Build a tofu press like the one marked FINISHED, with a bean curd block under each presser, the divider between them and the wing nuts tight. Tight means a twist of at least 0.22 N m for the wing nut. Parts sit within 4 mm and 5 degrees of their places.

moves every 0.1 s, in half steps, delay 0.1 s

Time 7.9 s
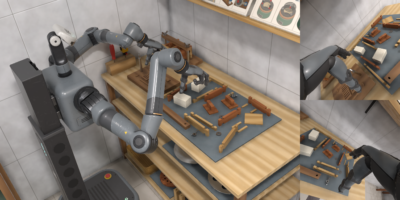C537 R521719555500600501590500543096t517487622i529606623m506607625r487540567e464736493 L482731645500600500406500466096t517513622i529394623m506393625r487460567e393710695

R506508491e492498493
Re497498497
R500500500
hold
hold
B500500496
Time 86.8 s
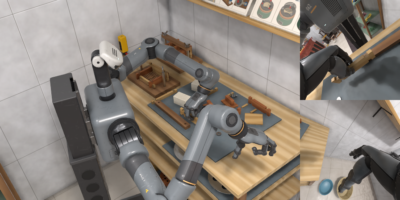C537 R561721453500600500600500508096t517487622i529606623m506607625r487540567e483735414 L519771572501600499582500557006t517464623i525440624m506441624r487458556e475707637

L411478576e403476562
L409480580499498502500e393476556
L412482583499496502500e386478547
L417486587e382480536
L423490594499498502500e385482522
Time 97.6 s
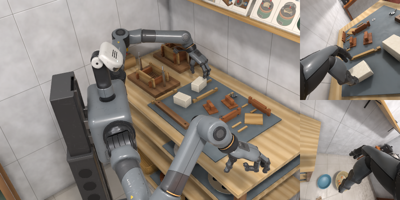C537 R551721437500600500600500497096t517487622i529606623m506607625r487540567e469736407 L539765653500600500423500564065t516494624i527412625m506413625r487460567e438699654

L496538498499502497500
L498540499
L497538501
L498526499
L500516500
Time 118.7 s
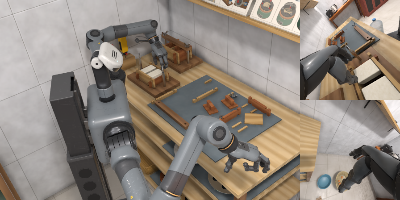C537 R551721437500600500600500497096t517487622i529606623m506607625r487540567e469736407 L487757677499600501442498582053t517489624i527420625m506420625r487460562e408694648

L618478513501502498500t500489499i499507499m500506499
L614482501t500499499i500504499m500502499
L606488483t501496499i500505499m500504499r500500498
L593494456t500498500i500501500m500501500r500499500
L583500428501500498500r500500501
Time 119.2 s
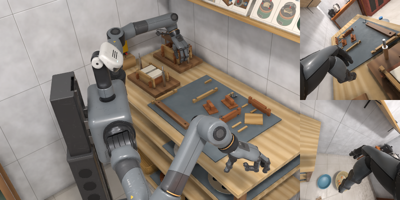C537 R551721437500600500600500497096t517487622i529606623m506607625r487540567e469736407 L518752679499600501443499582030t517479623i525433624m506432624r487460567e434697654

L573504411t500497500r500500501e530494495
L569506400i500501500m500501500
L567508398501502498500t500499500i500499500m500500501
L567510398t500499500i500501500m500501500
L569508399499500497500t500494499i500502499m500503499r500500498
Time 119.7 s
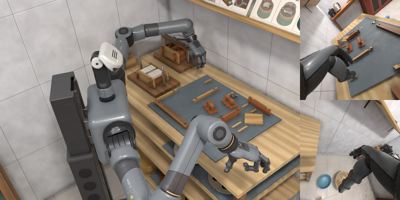C537 R551721437500600500600500497096t517487622i529606623m506607625r487540567e469736407 L539753655499600501444498583025t517475623i525433624m506433624r487460567e445697653

L567508398t500499500i500499500m500500499r500500499
L567508398i500499500m500499500r500500501e555500481
L567508398501502498500r500500501e560496475
L564508396e559500472
L556512395e557504471
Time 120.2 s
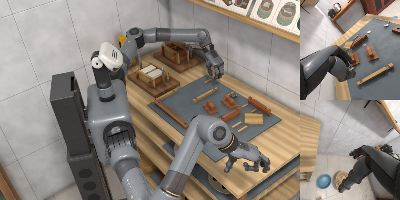C537 R551721437500600500600500497096t517487622i529606623m506607625r487540567e469735407 L558755627500600501444499583024t517473623i525433624m506433624r487460567e460698648

L544514391499500497500e548502472
L531516387e542496472
L520520387499502497500
L514524385
L510530401
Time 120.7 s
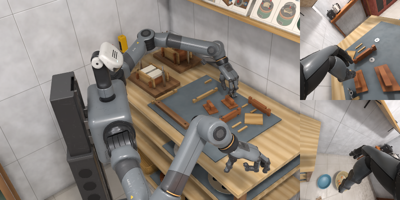C537 R551721437500600500600500497096t517487622i529606623m506607625r487540567e469736407 L570759597501600501445500583024t517474623i525433624m506433624r487460567e474698640

L509530426e529502475
L504528452e520502482
L503520477e510504491
L500514494e503504497
hold
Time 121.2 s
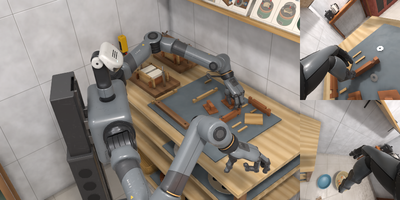C537 R551721437500600500600500497096t517487622i529606623m506607625r487540567e469736407 L572767579501600501445500584024t517474623i525433624m506433624r487460567e481700635

L500502500
hold
hold
hold
L497508501
L497516501
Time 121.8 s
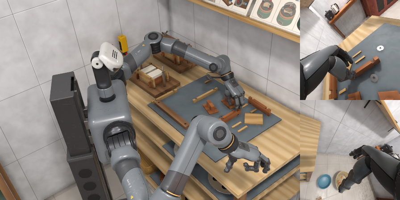C537 R551721437500600500600500497096t517487622i529606623m506607625r487540567e469736407 L572768579501600500445500584024t517474623i525433624m506433624r487460567e481700635

L498528499498500499500
L498538499
L497542501
L500536500
L500526500
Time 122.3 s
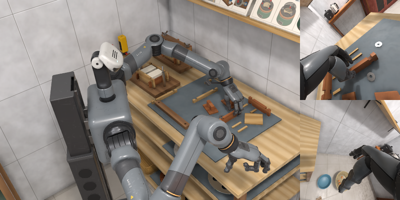C537 R551721437500600500600500497096t517487622i529606623m506607625r487540567e469736407 L572777579501600500445501584024t517474623i525433624m506433624r487460567e482704635

L500514500
L500506500
L500502500
hold
Lt500496500i500503500m500504500
hold
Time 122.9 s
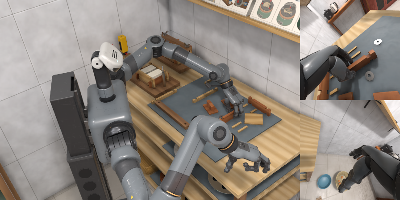C537 R551721437500600500600500497096t517487622i529606623m506607625r487540567e469736407 L572780579502600500445501584024t517473623i525433624m506433624r487460567e483706635

Li500504500m500504500
Lt500497500i500504500m500505500
Lt500497500i500504500
Li500504500m500505500
Lt500497500i500504500m500505500
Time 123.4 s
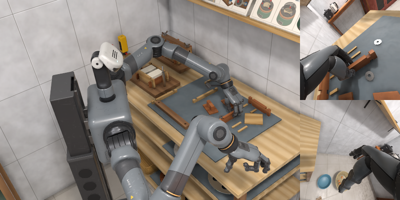C537 R551721437500600500600500497096t517487622i529606623m506607625r487540567e469736407 L572780579502600500445501584012t517468623i525439624m506440624r487460567e483706635

Lt500499500i500504500m500505500
Lt500501500i500504500m500499500
Lt500501500i500504500
Lt501492498i500502499m500504498r500500499
Lt501484496i500504498m500509497r500500497
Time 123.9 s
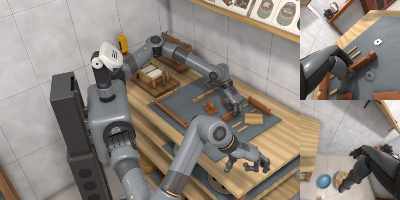C537 R551721437500600500600500497096t517487622i529606623m506607625r487540567e469736407 L572780579502600500445501584011t517470624i524443625m506441625r487460567e483705635

Lt502478493i499507497m500511496
Lt502481494i499509497r500500497
L500498500i499510496m500510495r500500497
L500492500r500500497
L500482500r500500497
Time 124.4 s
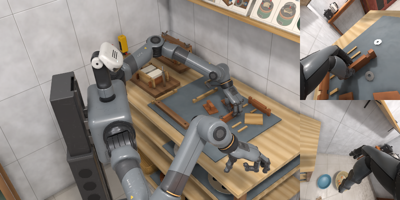C537 R551721437500600500600500497096t517487622i529606623m506607625r487540567e469736407 L572780579501600500445501584006t517466623i524443624m506444625r487460562e483705635

L500472500e496484500
L499468502i499509497r500499497e496482500
L497474501e496484500
L498484499
L500492500t502481493r500499498
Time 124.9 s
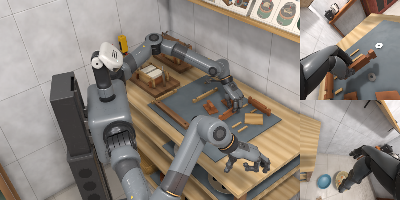C537 R551721437500600500600500497096t517487622i529606623m506607625r487540567e469736407 L572773579502600500445501584006t517466623i524443625m506444624r487459558e482702635

hold
hold
hold
L493490506
L485478516
L471458534
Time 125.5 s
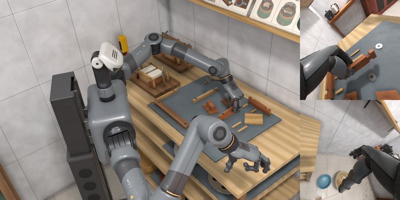C537 R551721437500600500600500497096t517487622i529606623m506607625r487540567e469736407 L571772580501600500445501584006t517466623i524443625m506444624r487458556e481701635

L458442550
L449426561
L442418567
L439414570499500502500e419470534
L438414572e420472528
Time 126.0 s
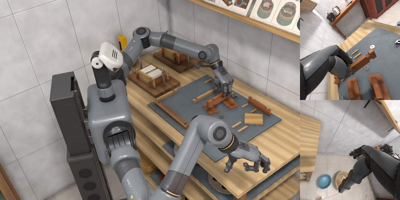C537 R551721437500600500600500497096t517487622i529606623m506607625r487540567e469736407 L560755593502600500445501584006t517466623i524443625m506444624r487458556e465695645

L438414572499500502500
L438416574
L436428578
L432444582
L426464586
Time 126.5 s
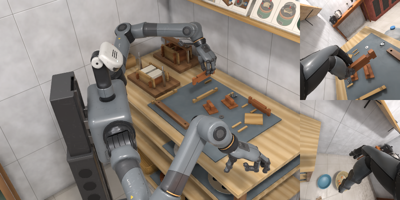C537 R551721437500600500600500497096t517487622i529606623m506607625r487540567e469736407 L542733613503600499445502583006t517466623i524443625m506444624r487458556e444691651

L421482593499500502500
L418492596
L417498598
L417500598499502502500
L417500598
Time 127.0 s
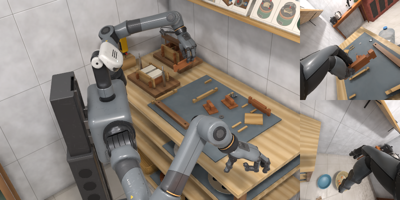C537 R551721437500600500600500497096t517487622i529606623m506607625r487540567e469736407 L520728637503600499445502583006t517466623i524443625m506444624r487458556e422693652

L417502598499500502500e449514492
L417508598499500502500
L420518597
L421530593
L422540591
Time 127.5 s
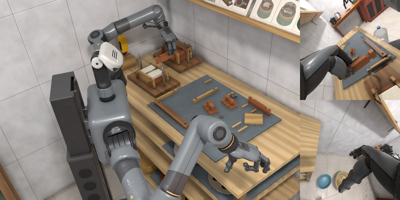C537 R551721437500600500600500497096t517487622i529606623m506607625r487540567e469736407 L498730663503600498445503584006t517466623i524443625m506444624r487458556e408696649

L424548590499500502500
L424554590
L426554586t501482494i499510496r500499500
L431556580
L439558570
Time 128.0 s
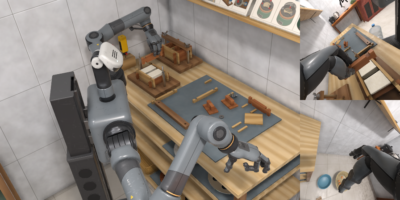C537 R551721437500600500600500497096t517487622i529606623m506607625r487540567e469736407 L477743687503600497445504584006t517466623i524443625m506444624r486458556e405696648

L455556553
L471550534
L487536516
L496522505
L498510499
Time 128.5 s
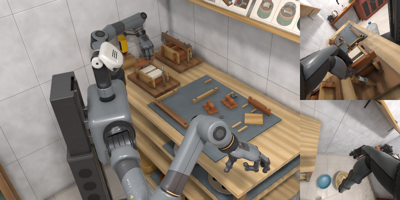C537 R551721437500600500600500497096t517487622i529606623m506607625r487540567e469736407 L466757699502600497445504584006t517466623i524443624m506444624r486457556e410697650

L501504498
hold
hold
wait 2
L498502499
L498506499
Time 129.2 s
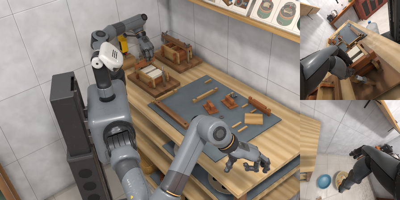C537 R551721437500600500600500497096t517487622i529606623m506607625r487540567e469736407 L466759699502600498445503584006t517466623i524443624m506444624r486457556e411697650

L497508501
L497510501501500498500
L498512499
L499512497
L502510496
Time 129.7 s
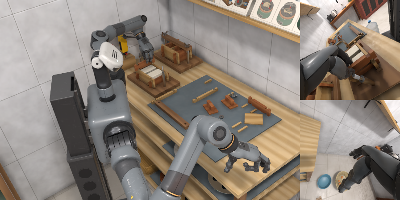C537 R551721437500600500600500497096t517487622i529606623m506607625r487540567e469736407 L465761699503600498445503584006t517466623i524443624m506444624r486457556e410697650

L502506496
L502502496
L501500498
L501500498
L500504500
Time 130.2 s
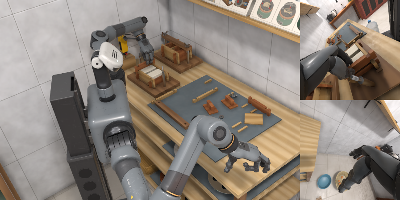C537 R551721437500600500600500497096t517487622i529606623m506607625r487540567e469736407 L466763699503600498445503584006t517466623i524443624m506444624r486457556e410697650

L500506500
L500508500
L499510502
L499508502
L500506500
